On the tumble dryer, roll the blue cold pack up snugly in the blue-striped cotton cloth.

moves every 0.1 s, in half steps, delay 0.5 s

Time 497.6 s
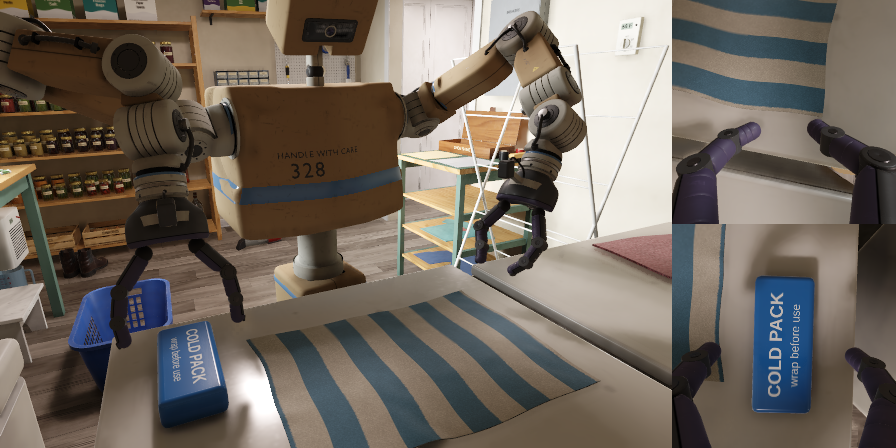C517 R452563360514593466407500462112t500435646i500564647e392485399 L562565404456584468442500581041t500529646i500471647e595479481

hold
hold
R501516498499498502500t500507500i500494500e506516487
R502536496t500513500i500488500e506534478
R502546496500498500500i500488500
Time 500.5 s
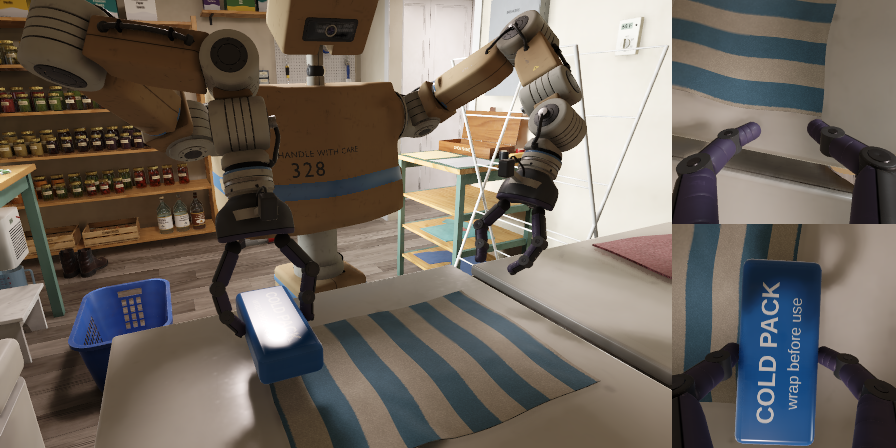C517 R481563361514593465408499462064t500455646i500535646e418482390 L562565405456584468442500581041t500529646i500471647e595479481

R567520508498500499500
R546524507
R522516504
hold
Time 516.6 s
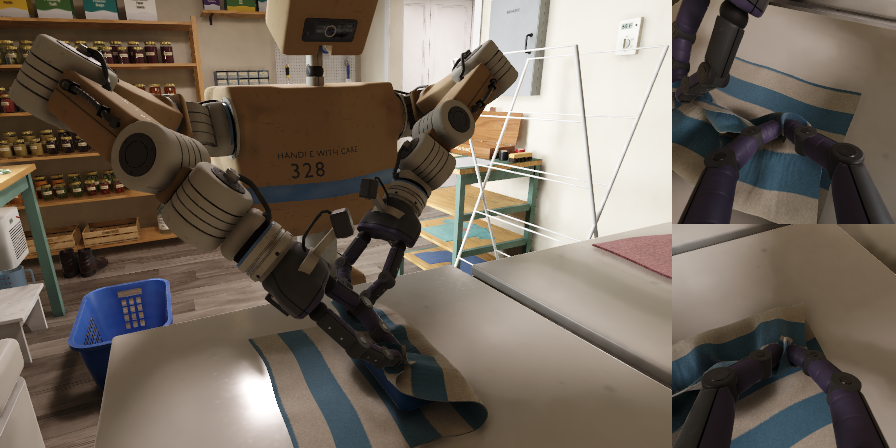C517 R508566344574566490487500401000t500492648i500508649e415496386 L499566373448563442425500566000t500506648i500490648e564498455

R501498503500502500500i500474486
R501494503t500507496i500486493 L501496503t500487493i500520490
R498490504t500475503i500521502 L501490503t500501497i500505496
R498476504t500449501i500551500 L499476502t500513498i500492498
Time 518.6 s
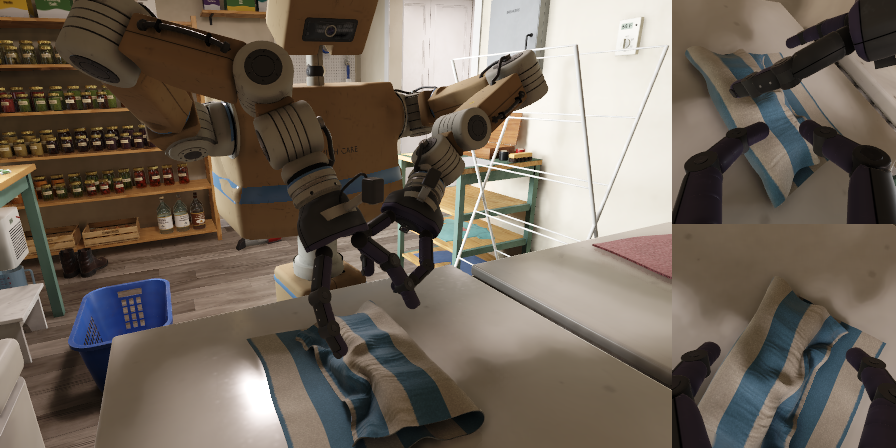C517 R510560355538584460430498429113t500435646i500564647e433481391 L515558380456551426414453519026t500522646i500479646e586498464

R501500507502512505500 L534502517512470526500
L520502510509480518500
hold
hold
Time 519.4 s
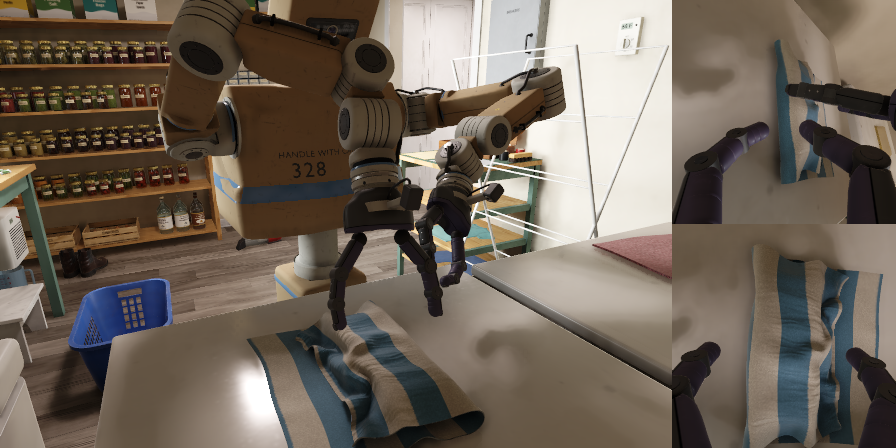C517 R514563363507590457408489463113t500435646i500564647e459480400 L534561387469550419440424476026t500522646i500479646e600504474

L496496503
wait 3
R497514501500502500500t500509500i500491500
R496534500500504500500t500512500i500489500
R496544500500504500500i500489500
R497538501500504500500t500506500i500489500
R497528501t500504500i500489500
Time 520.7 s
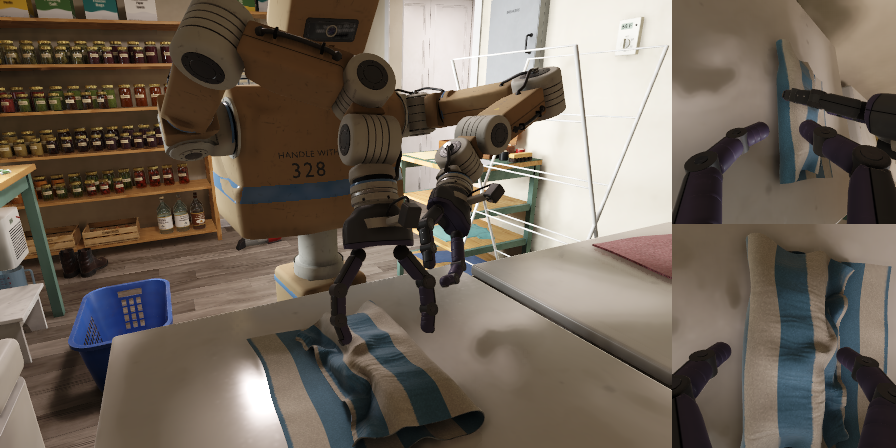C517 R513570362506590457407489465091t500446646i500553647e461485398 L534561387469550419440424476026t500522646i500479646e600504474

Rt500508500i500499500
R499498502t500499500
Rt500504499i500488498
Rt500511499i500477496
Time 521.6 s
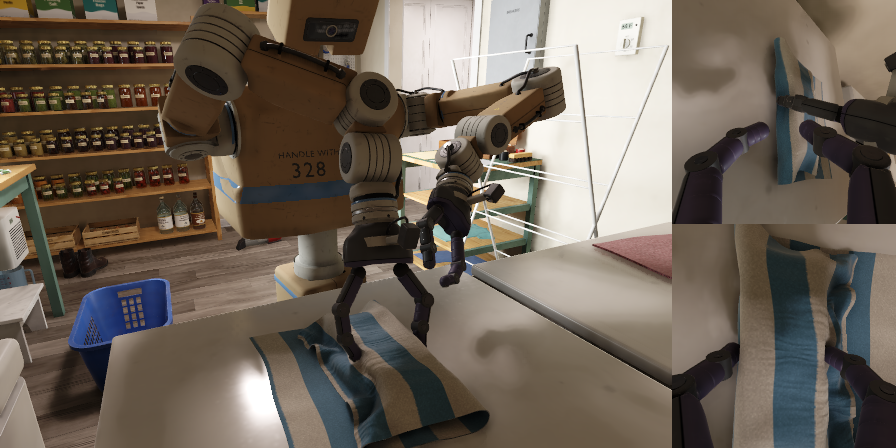C517 R513573362505590457407489466070t500455646i500541647e461486397 L534561388469550419440424476026t500522646i500479646e600504474

R495486502514500462500 L470498488
R495488502514500462500 L473496487499502502500
R496490500514500462500 L474498490499502502500
R496492500515500465500 L474498490
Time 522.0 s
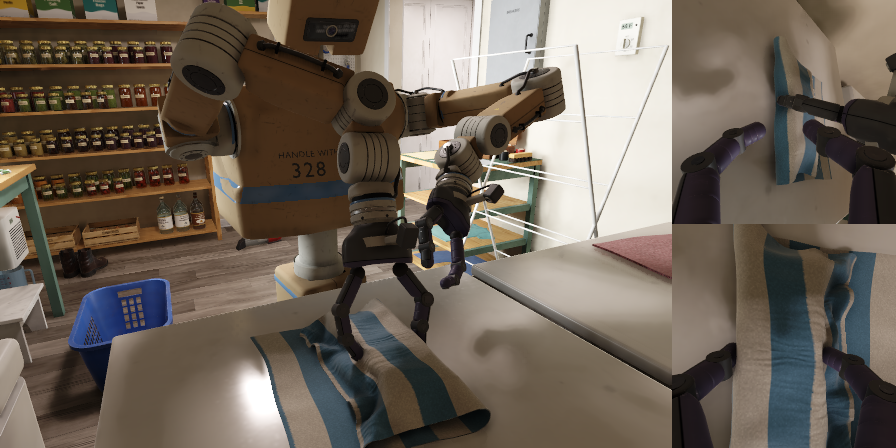C517 R513573362508590458406493465069t500455646i500540646e459486396 L533561387469550419440423476039t500529646i500473646e599504473

R495492502513500464500 L474498490500502500500
R495494502513500464500 L473498487
R496494500513498464500 L475500488500502500500
R496496500513498464500 L469514490
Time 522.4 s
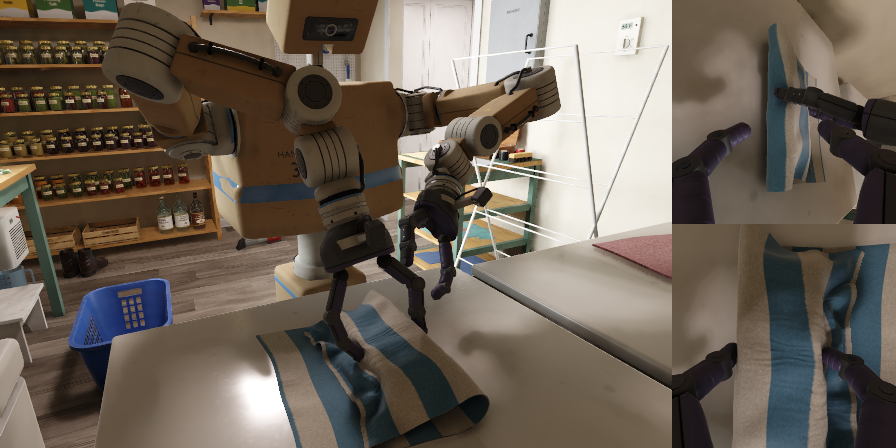C517 R513571362535588468409524466068t500455646i500540646e436489387 L527561383467550420441423477060t500538646i500462646e594504468

R495496502513500464500 L465528490
R495496502509500478500 L467532491
L474528494
L487514498
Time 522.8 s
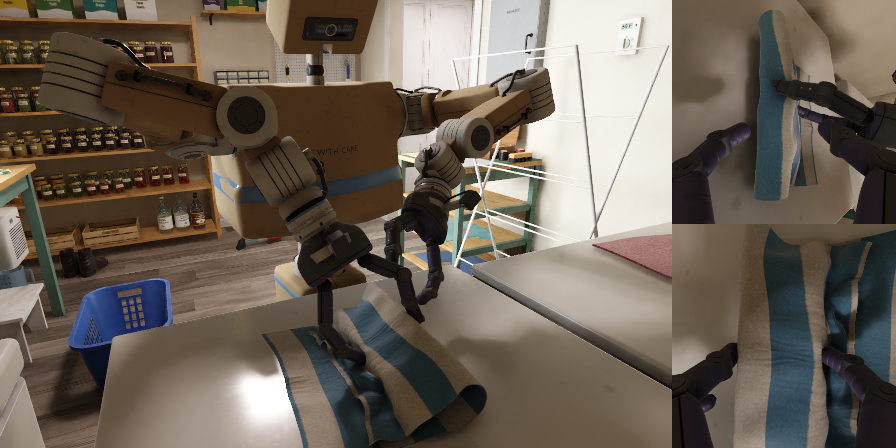C517 R512570362556579476418549470068t500455646i500540646e419497385 L521561380466550420440423477060t500538646i500462646e589505465

hold
hold
hold
hold
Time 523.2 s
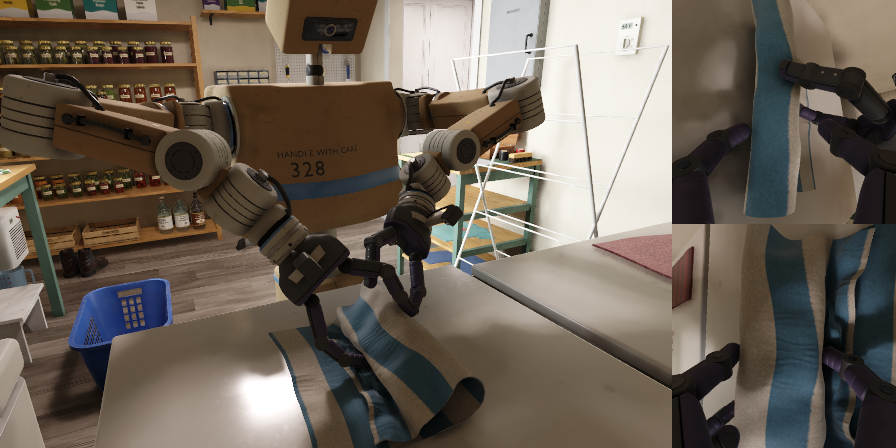C517 R511570362571568481430566474068t500455646i500540646e409504385 L514566378466550421440423478060t500538646i500462646e584509461

L501498503
L503498504
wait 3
Lt500493500i500507500
Rt500512499i500482498 Lt500488500i500512500
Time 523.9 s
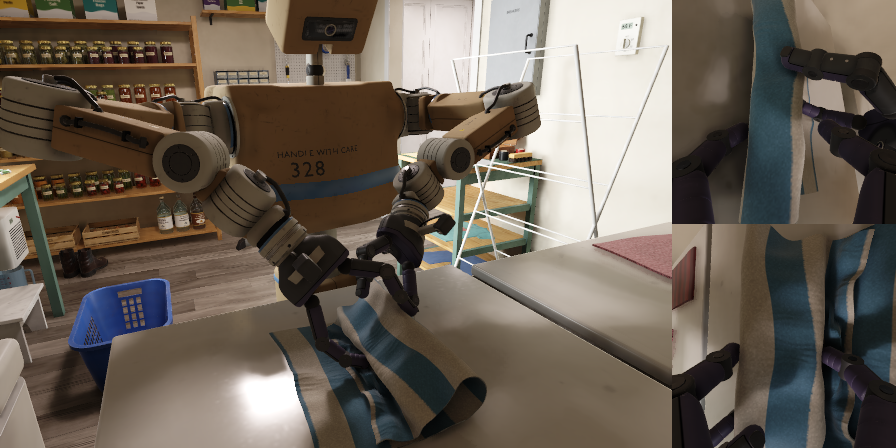C517 R511570362571568481430566474068t500455646i500540646e409504385 L513569377466550420440423478060t500538646i500462646e583511460

Rt500503500i500497500 Lt500488500i500512500
Rt500497500i500507500 Lt500488500i500512500
Rt500496500i500508500 Lt500499500i500502500
Rt500496500i500508500 Lt500495499i500510498
R501498503t500498500i500503500 Lt500490497i500518495
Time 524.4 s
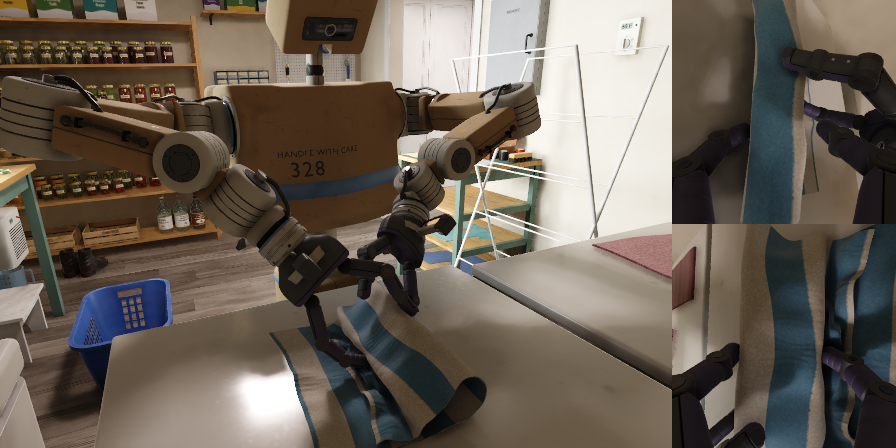C517 R511570362571568481430566474068t500455646i500540646e409504385 L513569377466550420440423478053t500535646i500465647e583511460

Lt500486495i500523492
R499496502
R495488502e499494502 Lt500487496
R491480500498500504500e498482504
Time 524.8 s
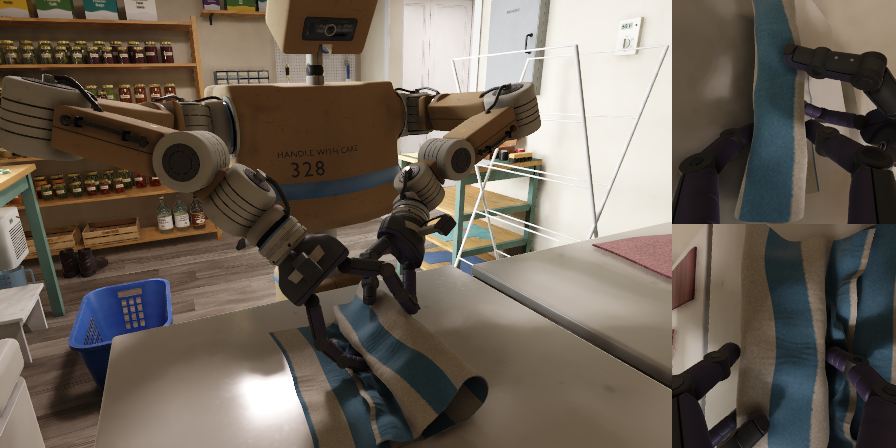C517 R512569362571568481430566474080t500452646i500548647e409504385 L513569377466550420440423478035t500524646i500473647e583511460

R492474498498498519500e526462501 L499494502500500496500i500522493
R495470497498496537500e559438502 L497492501503500490500
R497470496496496545500e581428506 L493492501506500483500
R498470495495498547500 L489490499509500478500
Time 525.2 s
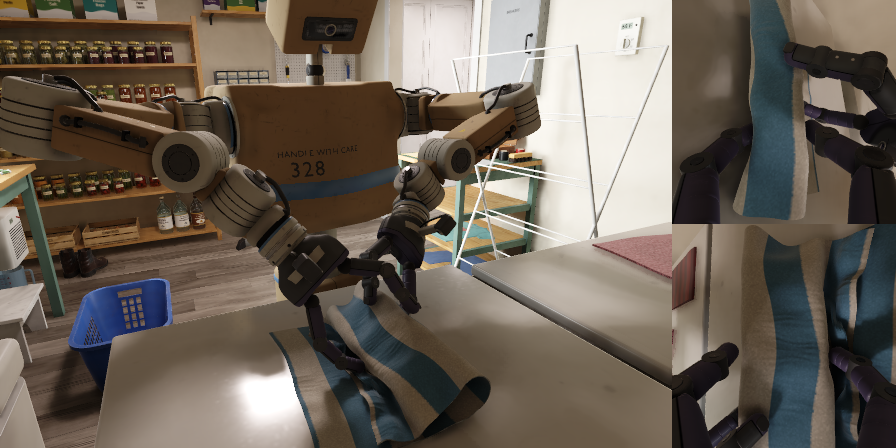C517 R511569362571568481430566474081t500451646i500548647e409504385 L513569377466550420440423478033t500524646i500474647e583511460

R503468495495498547500 L486490498508500475500
R508472493495496547500 L485492499509500473500
R517478493495496547500 L487492500510500474500
R522484491495496547500 L487494500510500476500
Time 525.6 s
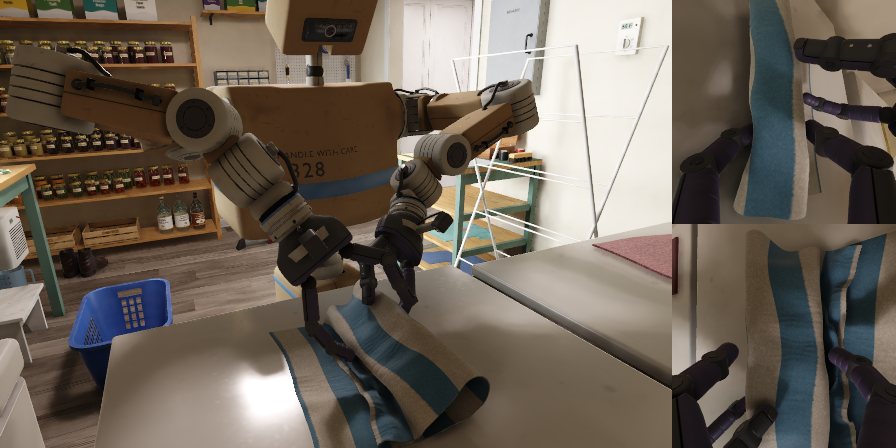C517 R509564360556581482418550471081t500451646i500548647e418492386 L512568377469554422435428476033t500524646i500474647e580508459

R526490493495496547500 L489496499508500479500
R527494495496496540500 L491498500505500485500
R520494501498498523500
L498500504502500496500
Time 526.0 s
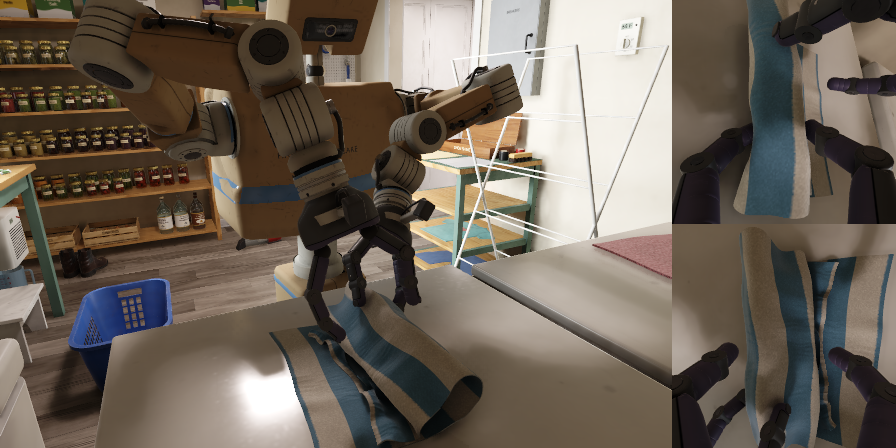C517 R510559358527594480407520468081t500451646i500548647e441481392 L510567376480564426423443472033t500524646i500475647e568501455

R497498501497500501500 L498500504
hold
hold
R500496504
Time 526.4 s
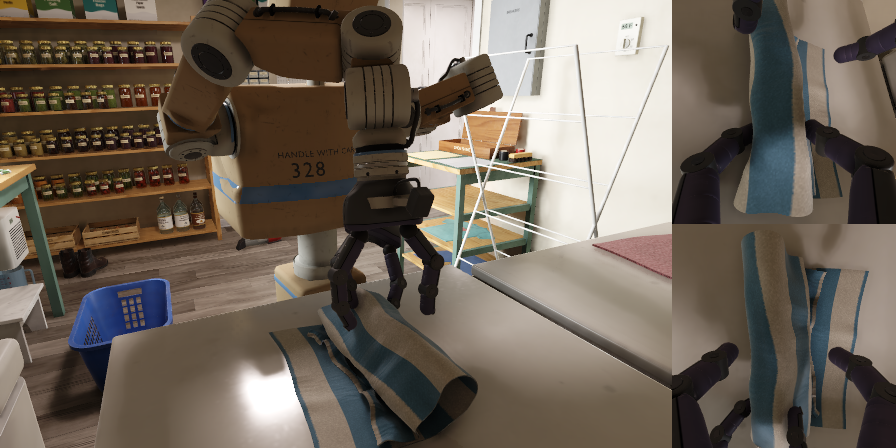C517 R514558357501598479406494465081t500451646i500548647e467483403 L508567375487568428417452470033t500524646i500475647e560499454

hold
hold
R500498504
hold
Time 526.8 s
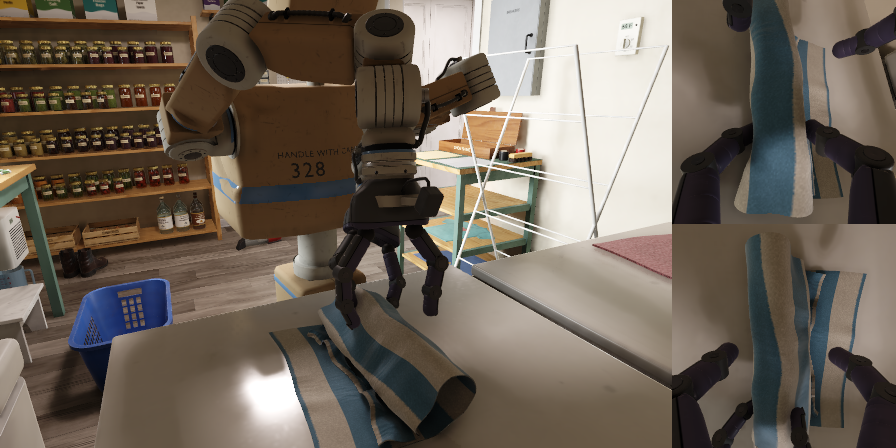C517 R514558356501598478407493465081t500451646i500548647e468483403 L508567375487569428417453470033t500524646i500475647e559498454

hold
R498500504t500502500i500499500
R498518504t500513500i500488500 Lt500488496i500518494
R498536504t500512500 Lt500497498i500507497
R498538504t500509500i500488500 Lt500506500i500496500
R498530504t500511500i500488500 Lt500508500i500492500
Rt500511500i500488500 Lt500508500i500490500
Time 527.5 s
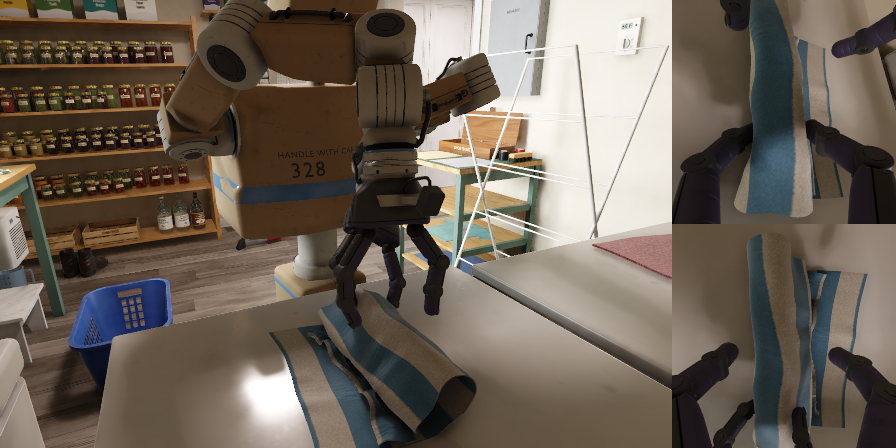C517 R514558356501598478407493465081t500451646i500548647e468483404 L508567375487569428417453470033t500524646i500475647e559498454

R498502504t500512500i500488500 Li500494500
Rt500513500i500488500 Lt500501500i500498500
Rt500512500i500487500 L501494503
R496498503502500496500t500507498i500489497 L505484504498500504500
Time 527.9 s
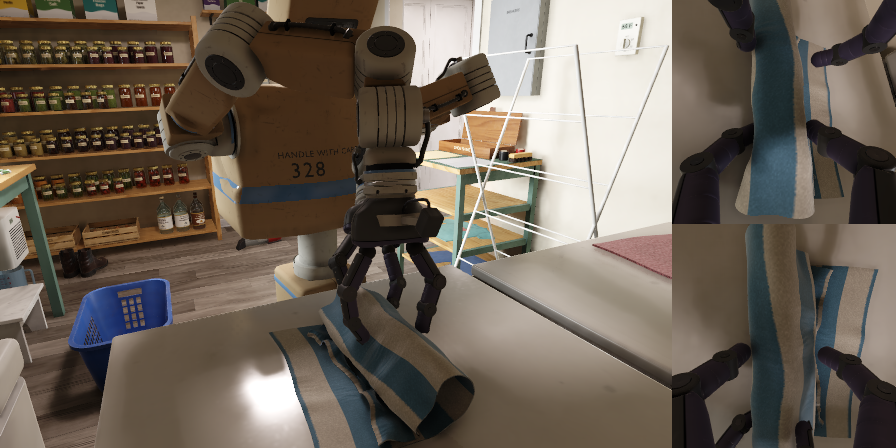C517 R514565356501598478407493465056t500463646i500536647e467486401 L508567375487569429417453470038t500528646i500474646e559499454

R493500501503500493500t500513495i500478493 L508470506497500507500
R487500500506500483500t500518493i500470490 L511460505496500509500
R479498497510500474500 L514456509496500509500
R476500495513500469500 L520450523497500510500
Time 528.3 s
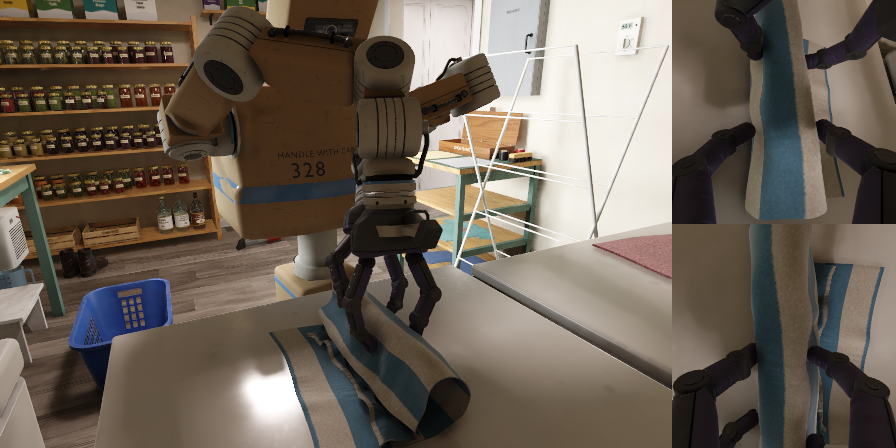C517 R514567356501598478406493465038t500474647i500529648e467486401 L508567375487569428417453470051t500534646i500467646e559499454

R474502494513500464500 L531448537497500510500e554468526
R476500495513500464500 L538456550497500507500
R473498496516500463500 L545466558497500507500
R473500496516500463500i500473491 L546474560497500510500
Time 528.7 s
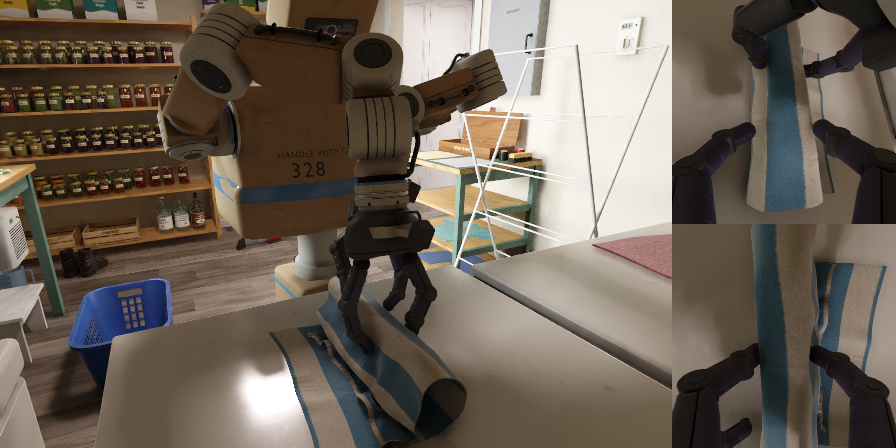C517 R513566356507598480406499465036t500477647i500529648e461485397 L509562376485567427419449471050t500534646i500467646e563496456

R472502493513500464500 L545478558497500510500
R470504492514500462500 L539484552498500508500
R471508495516500463500i500473491 L531488542498500508500
R471512495516500463500 L517494524
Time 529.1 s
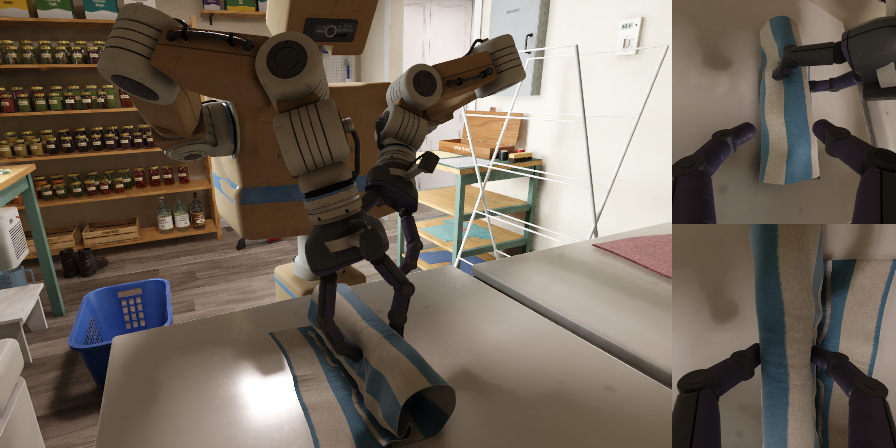C517 R509566354530595488409525466035t500477647i500528648e439487388 L515552382480564425423443472050t500534646i500467646e574490461

R476514495514500467500
R484508497508500479500
hold
hold
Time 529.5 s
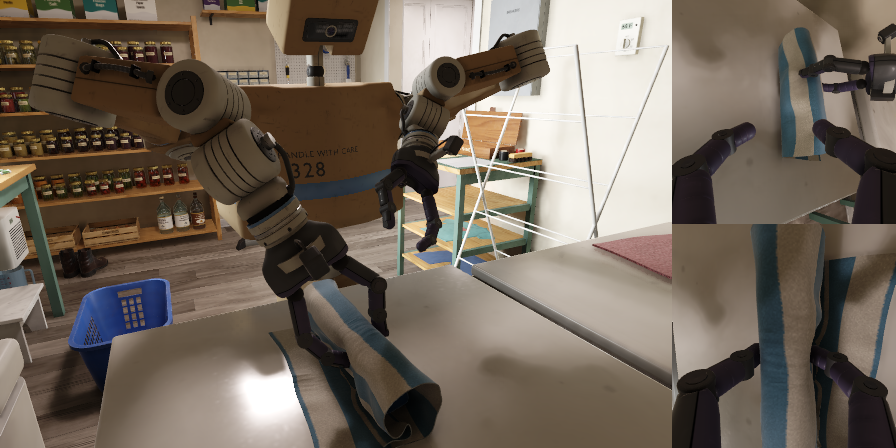C517 R504566353555584497420551470034t500477647i500527648e419496385 L524548394476560424427438473050t500534646i500467646e588488469

hold
R493504501507500486500
R486508498510500474500t500510496i500482494
R484506497508500479500t500496499i500498498
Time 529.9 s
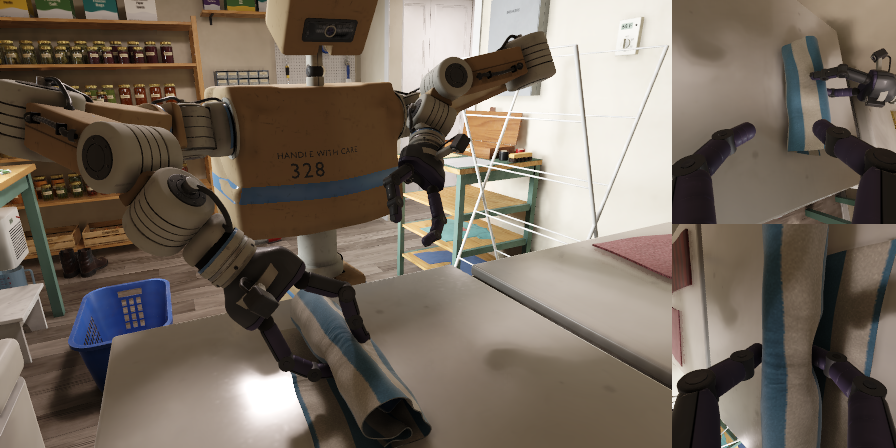C517 R500568351572569504434571475033t500477647i500526648e407505386 L526547397475560424428436474050t500534646i500467646e592489472

R489502499t500485500i500511499
R499498502t500483500i500515499
R503498504i500515499
R486498498t500495500i500509499
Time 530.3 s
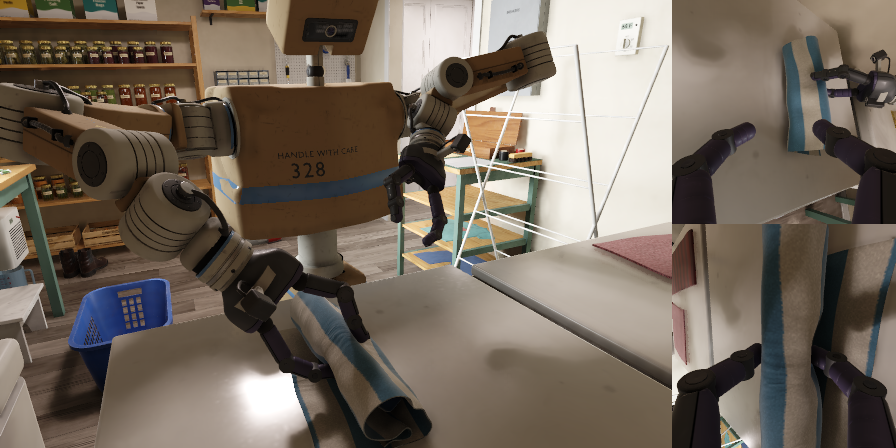C517 R500568351575566506436574477033t500477647i500526648e405507386 L526547397475560424428436474050t500534646i500467646e592489472

R467494491t500499500
R455484487
R453472486497500501500i500497500
R460456492490504511500i500496501
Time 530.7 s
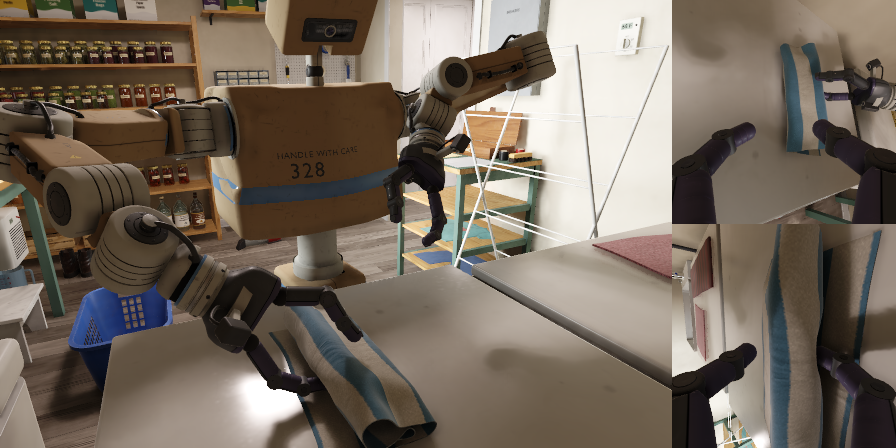C517 R497569350580559508443580479055t500464646i500536647e402511387 L526547397475560424428436473050t500534646i500467646e592489472

R466444497483508521500
R471436504480510524500i500497500
R473436509478510523500
R476436513477510524500i500499500e491448518
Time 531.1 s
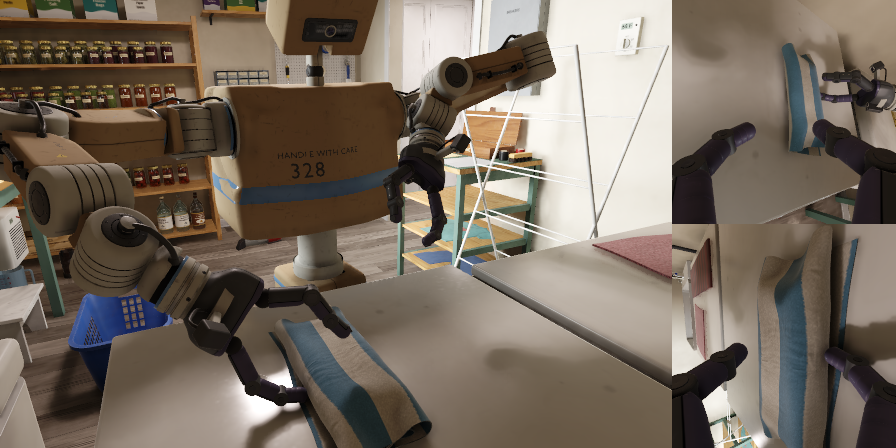C517 R491568348580559508443580479069t500459646i500545646e399511388 L526547397475560424428436474050t500534646i500467646e592489472

R478436514479510525500
R483442516479510525500
R488452516482508524500
R493472510489506514500
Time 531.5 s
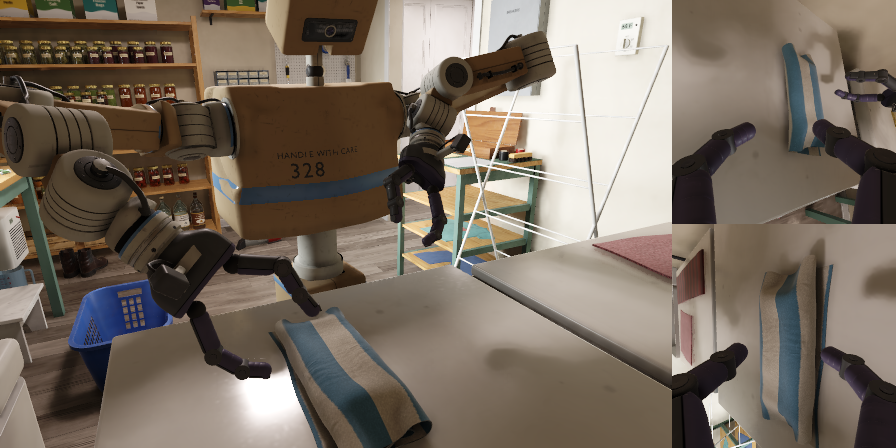C517 R483558346574568497434571475065t500459646i500541647e393503391 L526547397475560424428436474050t500534646i500467646e592489472

hold
hold
hold
L500496504
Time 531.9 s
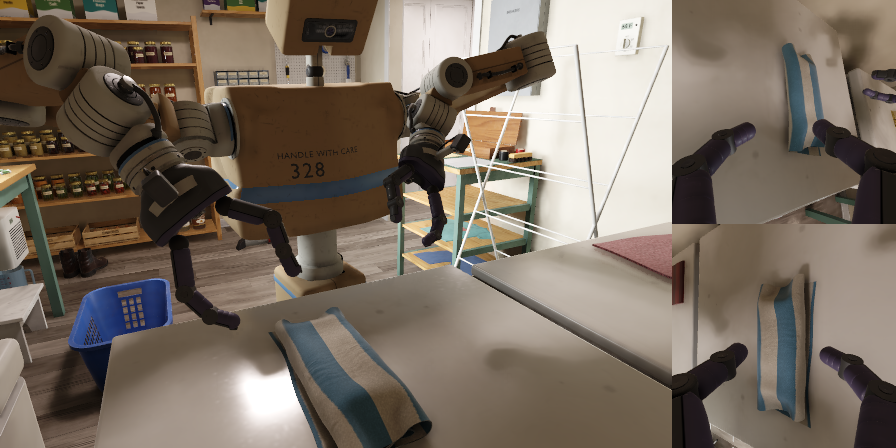C517 R478545349558578478420551470064t500459646i500540647e392491396 L526547397475560424428436474050t500534646i500467646e592489472

hold
R503496504
hold
R503496504
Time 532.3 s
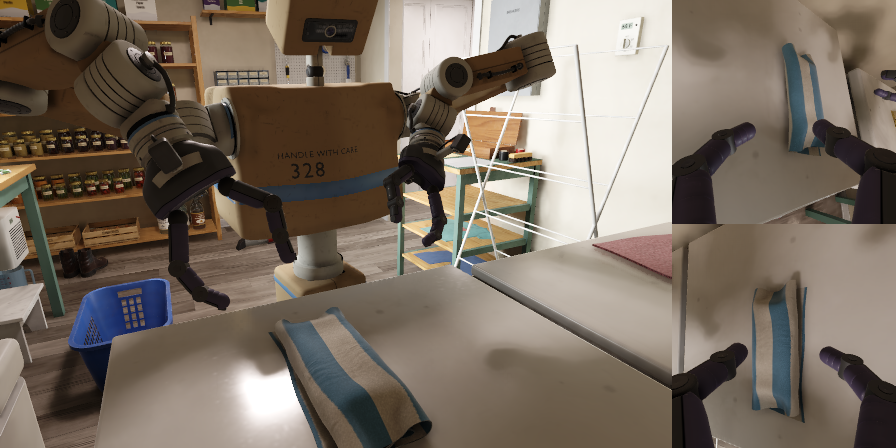C517 R477543349555580475417547470064t500459646i500540647e392490396 L526547397475560424428436473050t500534646i500467646e592489472

hold
hold
hold
hold
hold
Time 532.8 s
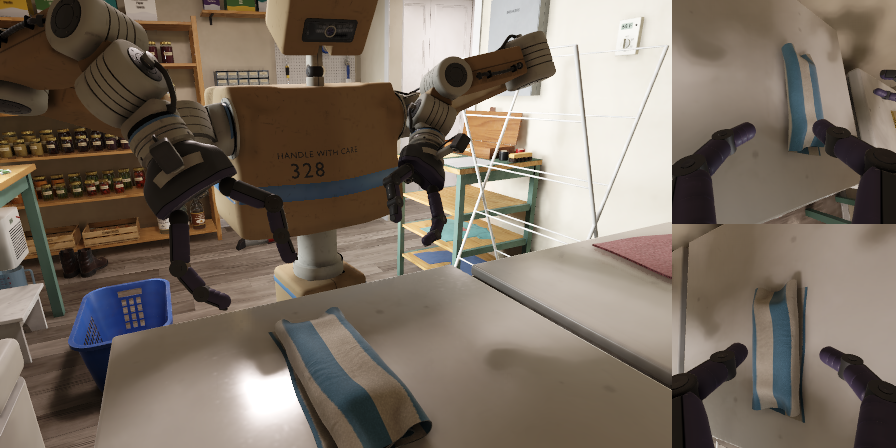C517 R477543349555580475417547470064t500459646i500540647e392490396 L526547397475560424428436473050t500534646i500467646e592489472

hold
hold
hold
hold
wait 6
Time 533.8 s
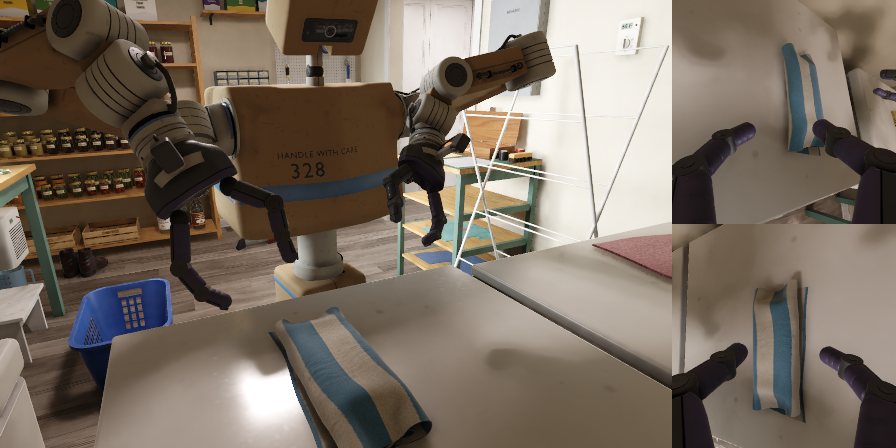C517 R477543349555580475417547470064t500459646i500540647e393490396 L526547397475560424428436473050t500534646i500467646e592489472

hold
hold
hold
hold
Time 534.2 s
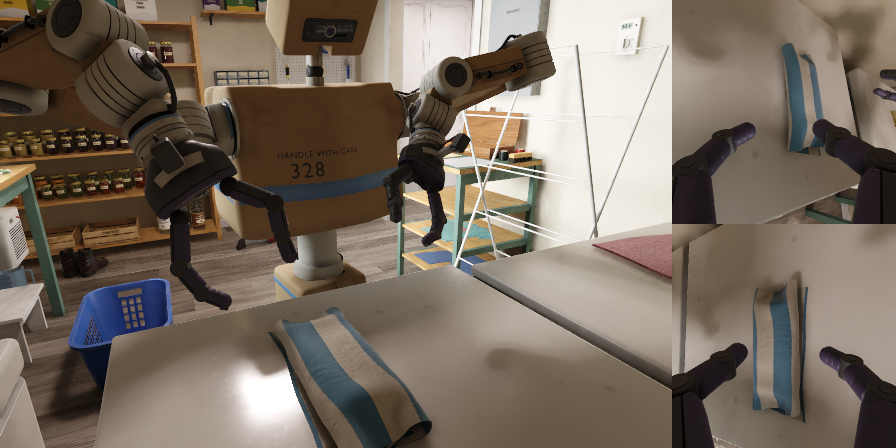C517 R477543349555580475417547470064t500459646i500540647e393490396 L526547397475560424428436473050t500534646i500467646e592489472

done
